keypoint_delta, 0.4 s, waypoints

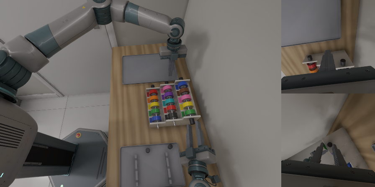R 221 629 168, 18 30 94, -62 78 -13, 36. L 147 645 481, 2 98 -21, 100 -1 7, 0. Base. Camera 1556, -3 88 48, 100 3 0

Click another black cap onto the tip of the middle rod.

R484455487491569485502565452 L476513490497499500497499500 B500500500
